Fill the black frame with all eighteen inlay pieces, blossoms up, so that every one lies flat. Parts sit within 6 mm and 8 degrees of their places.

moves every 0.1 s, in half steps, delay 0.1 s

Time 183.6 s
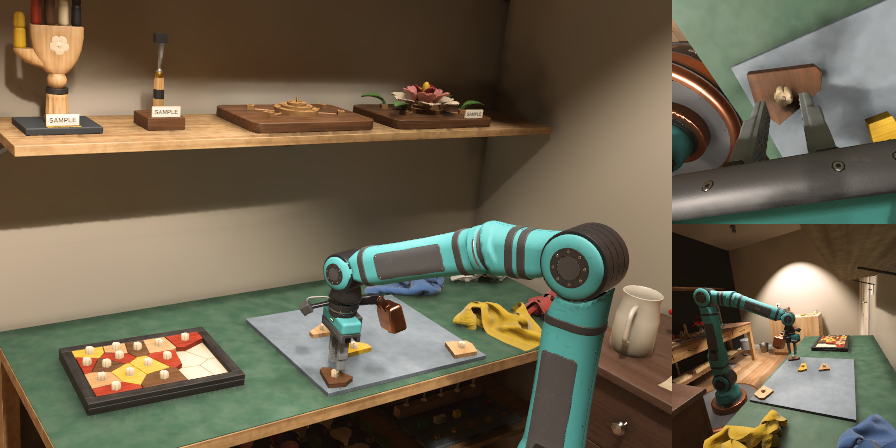C518 R517710650500600501460499592030

hold
hold
hold
R501498498
hold
R499498497
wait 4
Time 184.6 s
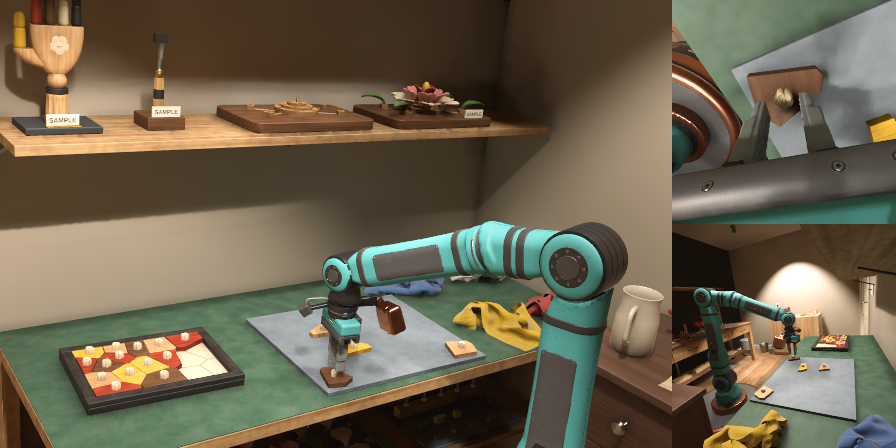C518 R516711650500600501460500592030

R503508499
R503518499
R503524499
R500522500
R500516500
R501510498
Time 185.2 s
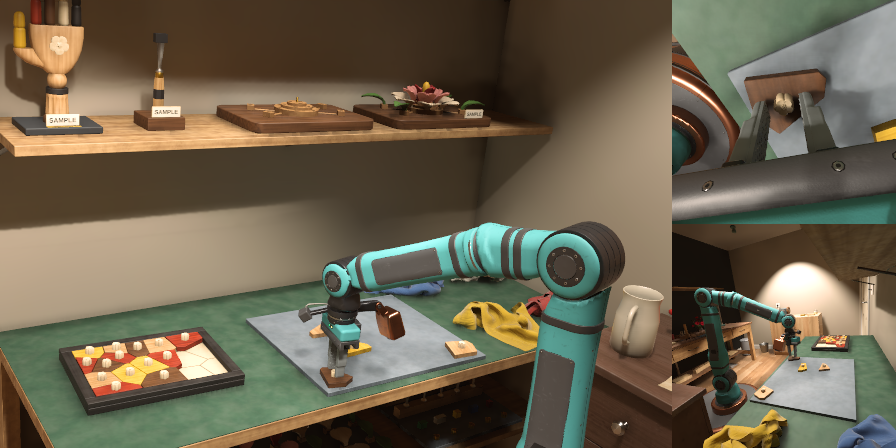C518 R516714650500600500460500592030

R503506499
hold
hold
R501498498500498500470
hold
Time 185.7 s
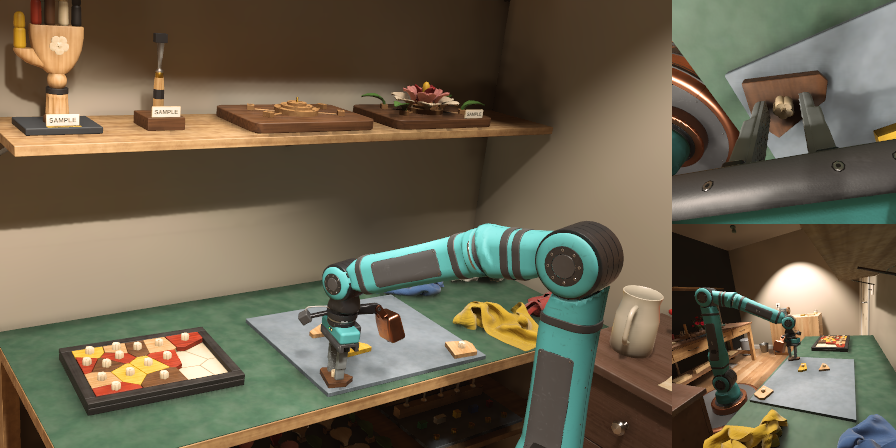C518 R517716650500600500460500592028

hold
hold
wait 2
R501486498
R500474500
R490456501
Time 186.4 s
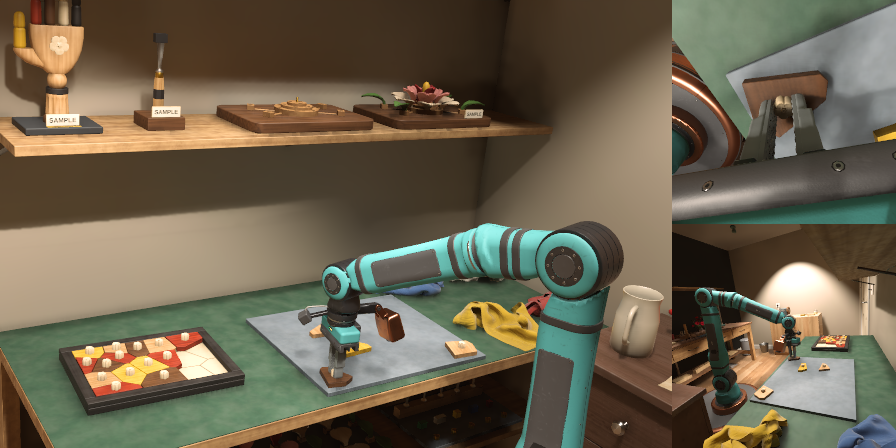C518 R516715650500600500459500591017

R476446501
R448442503500498500500
R423448505
R395458509500496500500
R373470509499494502500
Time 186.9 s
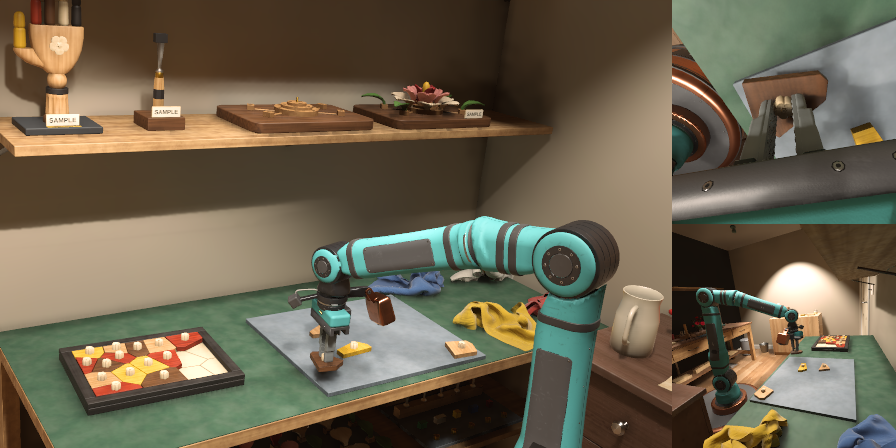C518 R508705650500600501458500591017

R359478509499494502500
R354486509499494502500
R354492509499494502500
R353496510499494502500
R351496509499494502500
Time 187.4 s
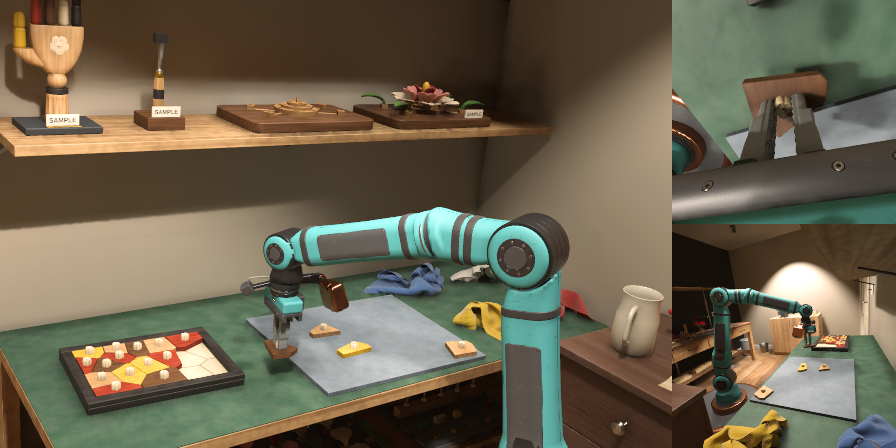C518 R481702653501600500455500589017

R351498509500494500500
R351500509502494501500
R356502510501494503500
R366506509501494503500
R379510508499494502500
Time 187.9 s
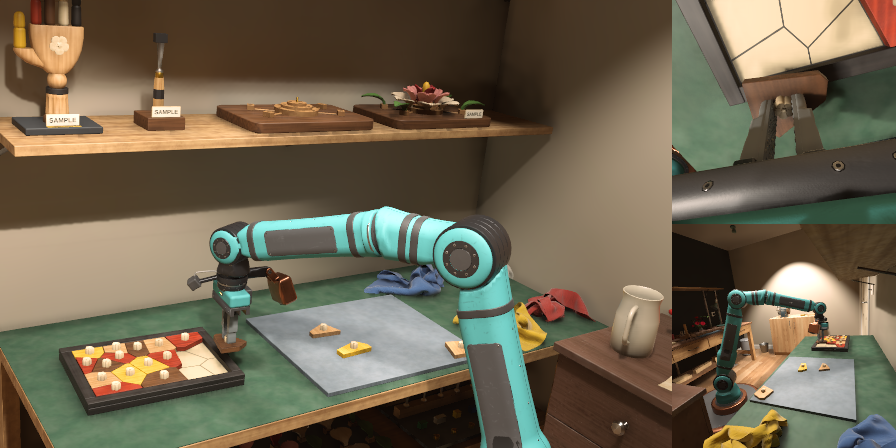C518 R451702655501600500451500587017

R400516507499494502500
R423520505
R447522504
R467524500
R483522501
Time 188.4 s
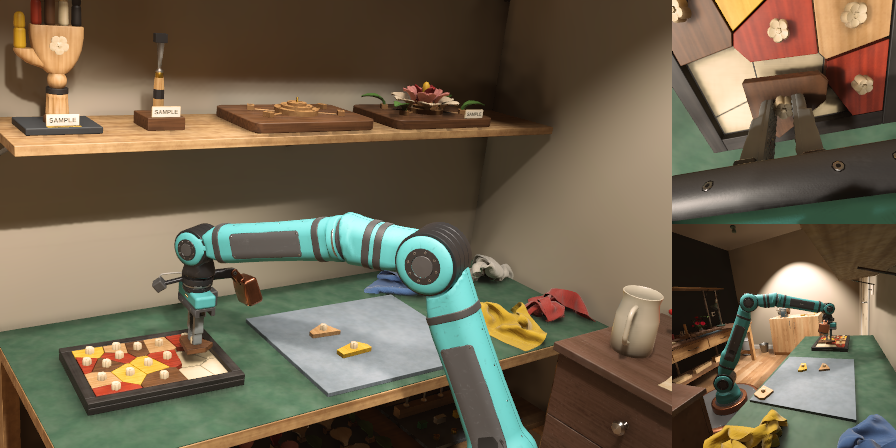C518 R434706656500600500448500586017

R493520500
R500512500
hold
R503500499
hold
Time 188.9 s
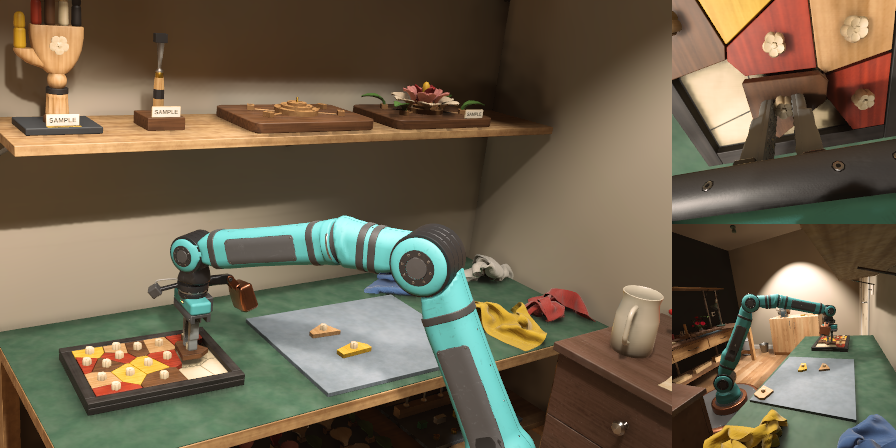C518 R432710656500600500448500586017

hold
R503500499
R503502499
R503508499
R502514501
R503516499
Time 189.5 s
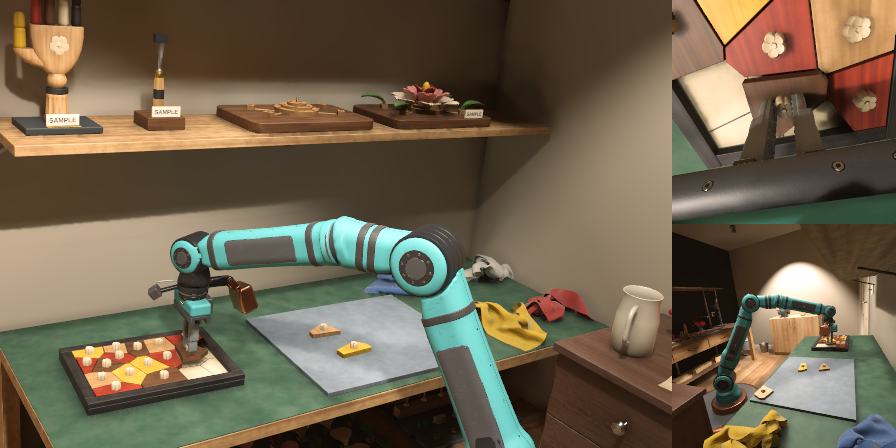C518 R432711656500600500448500586017

R503514499
R503510499
R501506498
hold
hold
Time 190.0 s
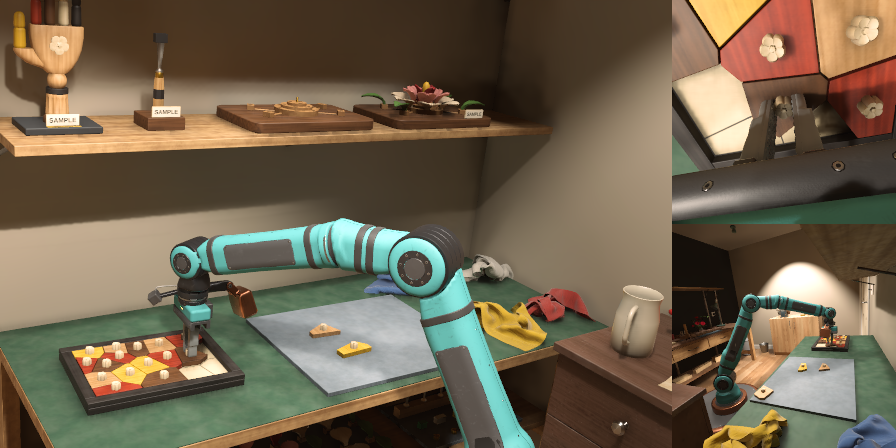C518 R432714656500600500448500586017

R503498499
hold
hold
R503498499500500500513
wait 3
R502490501
R502478501
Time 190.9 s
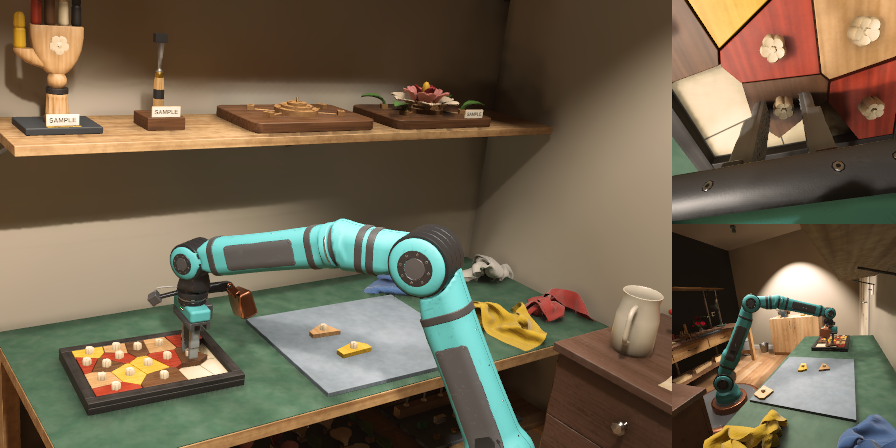C518 R432714656500600500448500586030

R508468503
R519462503
R541462510500502500500
R567464517
R595470525
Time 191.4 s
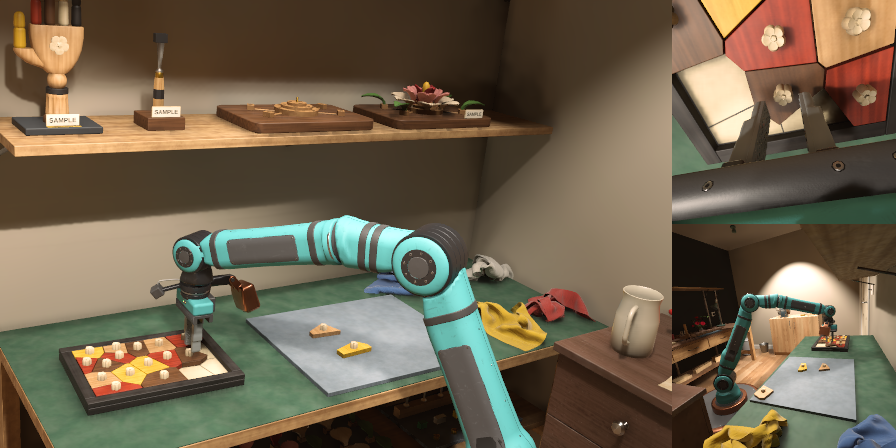C518 R434709657500600500449500586030

R620476532
R638482536
R646488539
R649492541
R649494541
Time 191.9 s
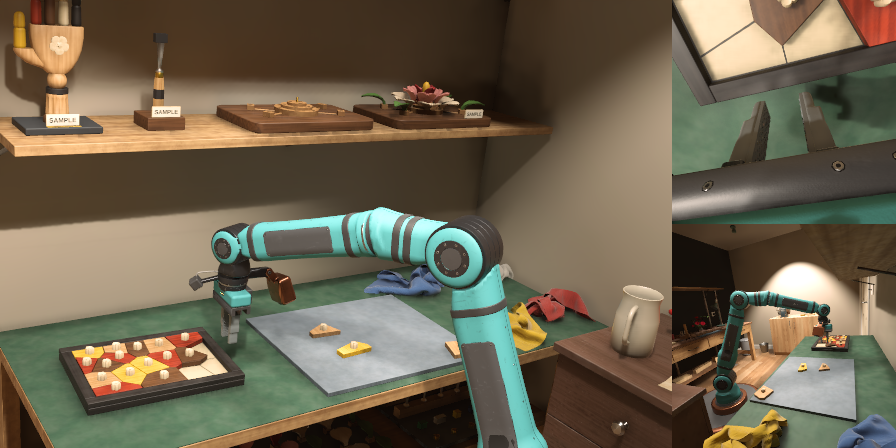C518 R456705663500600500449500586030

R650496540
R650496540
R652498541
R652498541
R652498541
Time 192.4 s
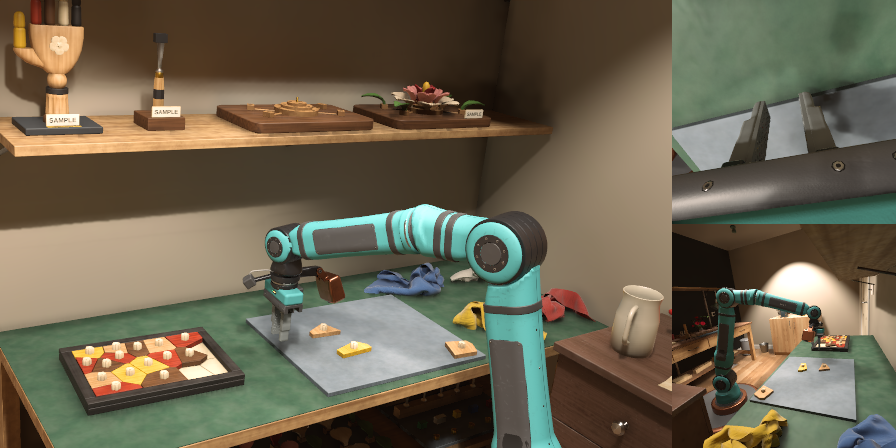C518 R485705671500600500449500586030

R650496540
R650496540
R649498541
R650498540
R649498541
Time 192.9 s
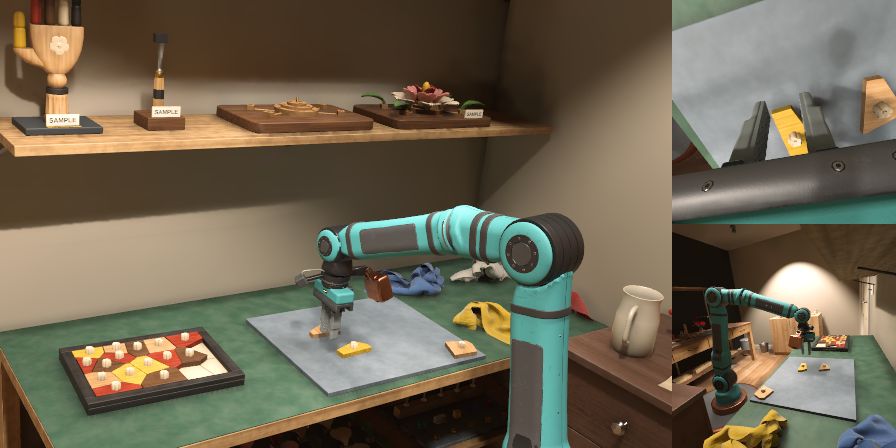C518 R515705679499600500449500586030

R649496541
R649498541
R649496541
R650498540
R650498540
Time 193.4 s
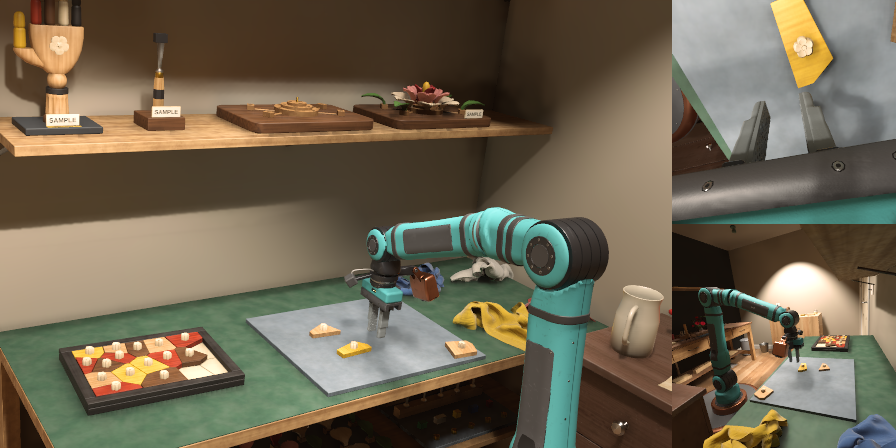C518 R544705687499600499449500586030

R649496541
R649498541
R649500541
R644502538
R634504536
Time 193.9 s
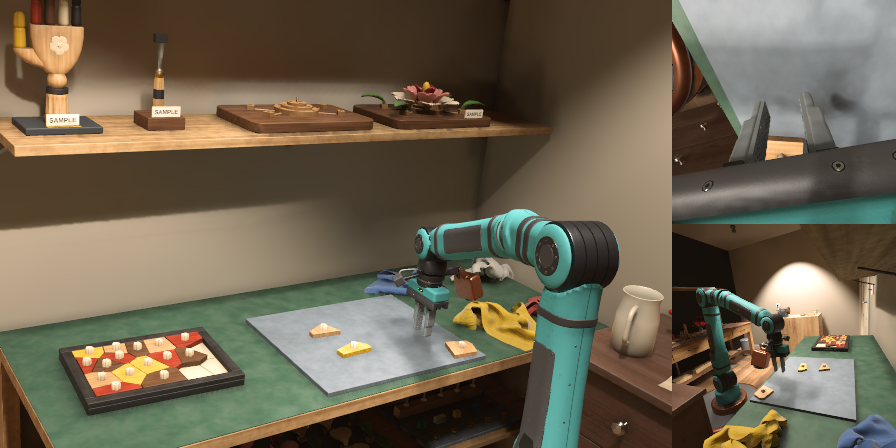C518 R573705695499600499449500586030

R614506530
R593510526
R568514520
R546516513
R527516506
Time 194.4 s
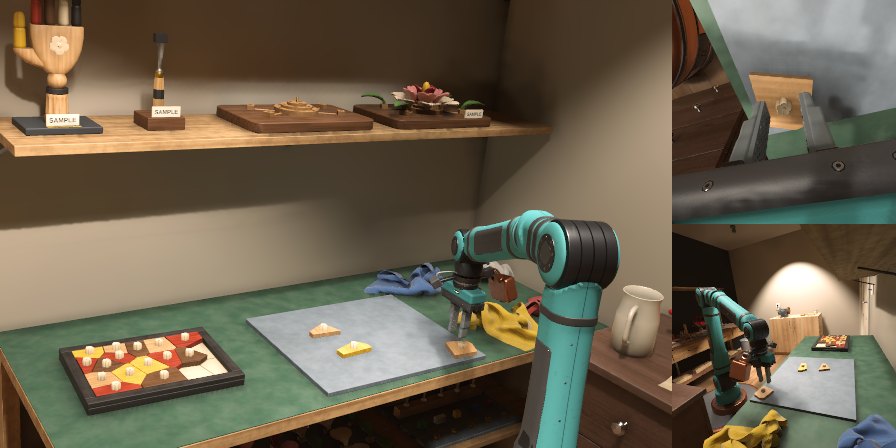C518 R594707701499600500449500586030

R513516501
R504514500
hold
hold
hold
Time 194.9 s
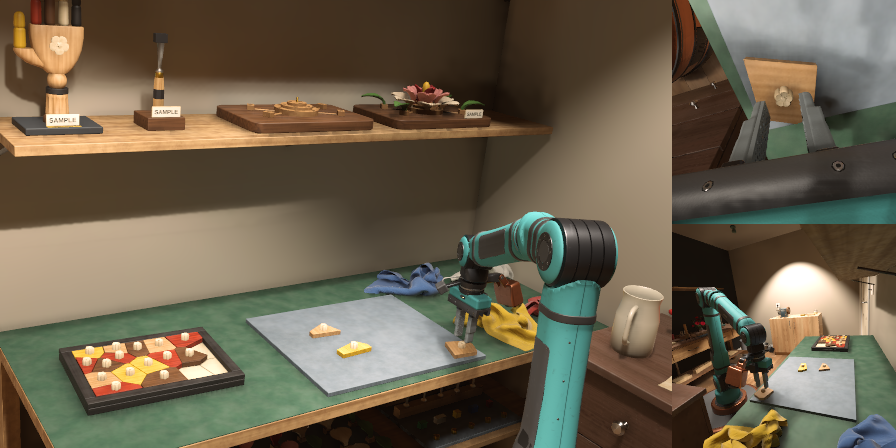C518 R598711702500600500449500586030

R499498497
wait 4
R498498496
hold
hold
R499496497
hold
hold
R499508497
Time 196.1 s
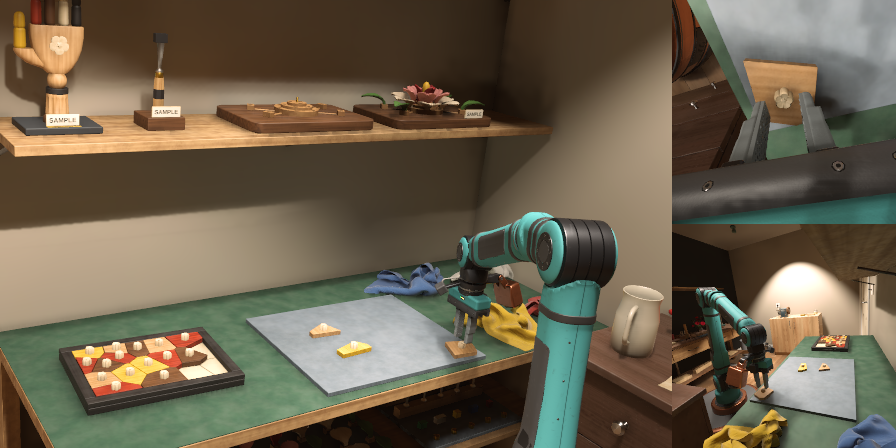C518 R598711702500600500449500586030

R499516497
R499524497
R499522497
R499516497
R501510498
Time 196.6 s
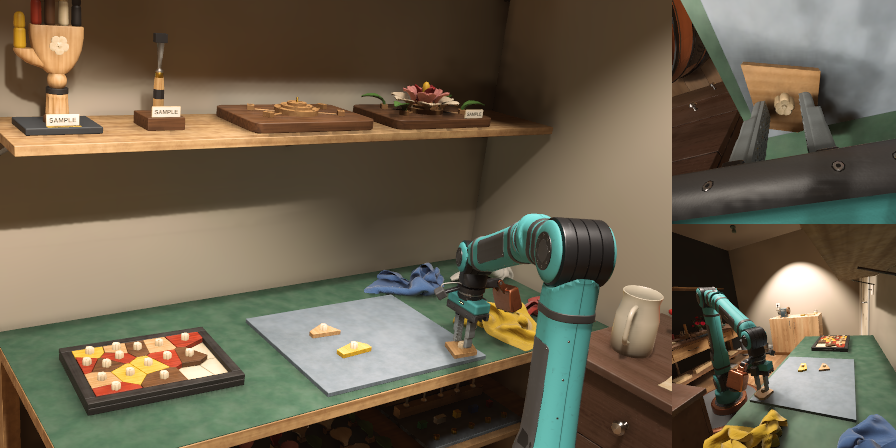C518 R598714702500600500449500586030

hold
hold
hold
R499498497500500500470
hold
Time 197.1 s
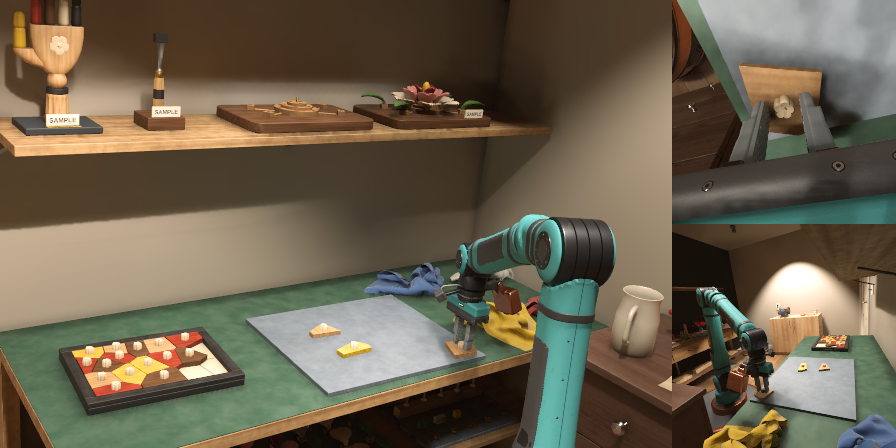C518 R598716702500600500449500586030

hold
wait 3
R498486499
R497474498
R490456494500496500500
R474446488502490501500
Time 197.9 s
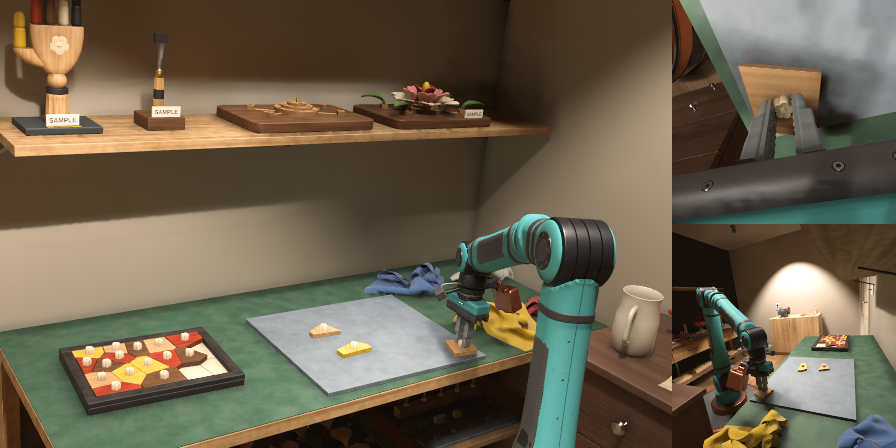C518 R598714702500600500449500586017

R450442478502482501500
R425446469500474500500
R398456459500466500500
R378468450500458500500
R365478444500454500500
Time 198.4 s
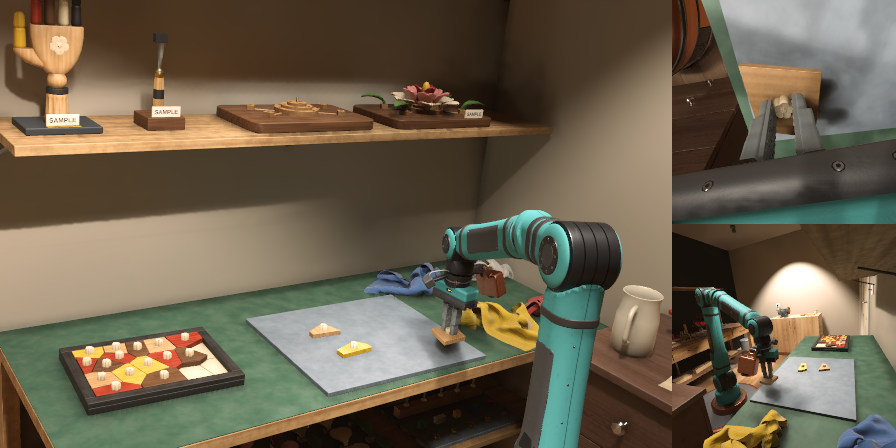C518 R585704697500600500437500577017

R360486441499452502500
R358492440499452502500
R357496442499452502500
R357496442501452503500
R355498440501452503500
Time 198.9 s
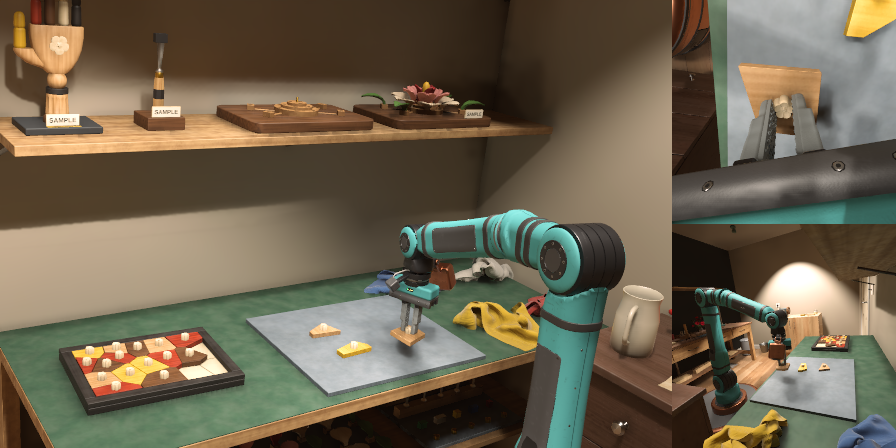C518 R558702686501600500415501553017

R355498440499452502500
R357498442499452502500
R357500442499452502500
R357498442499450502500
R357498442499450502500
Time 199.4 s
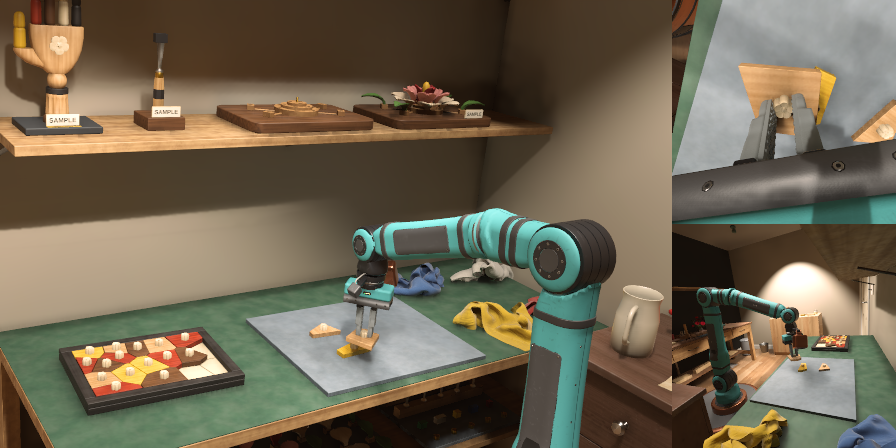C518 R530702675501600500403501523017

R357498442499450502500
R357500442499452502500
R357498442499452502500
R357500442499452502500
R357498442499452502500
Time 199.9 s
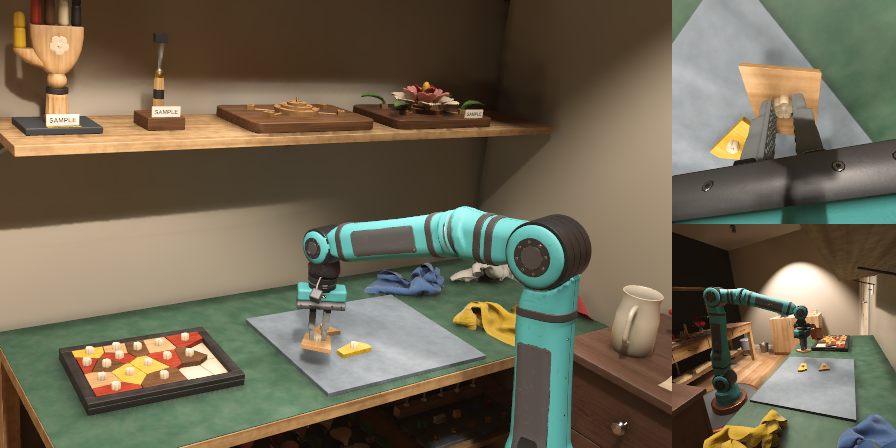C518 R502702664501600500401501490017

R357500442499452502500
R357500442499452502500
R359498443499452502500
R359498443499452502500
R359500443499452502500
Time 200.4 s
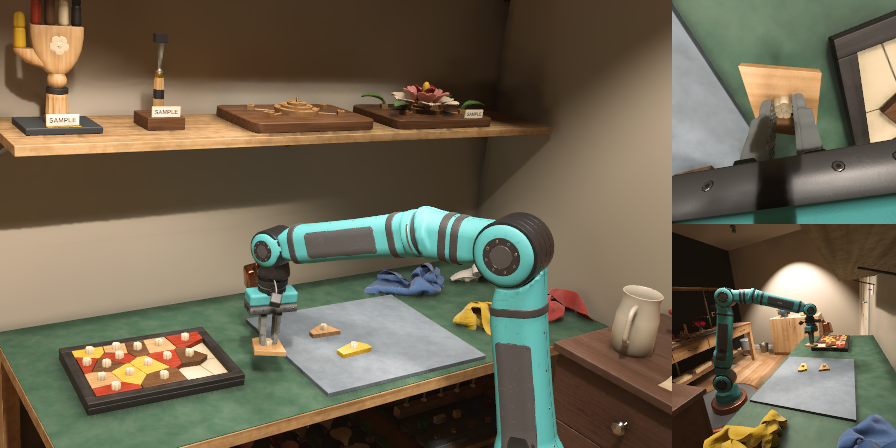C518 R474702653501600500409501458017

R360504444499452502500
R367508448499454502500
R381512452499458502500
R403516462499464502500
R425520469499472502500
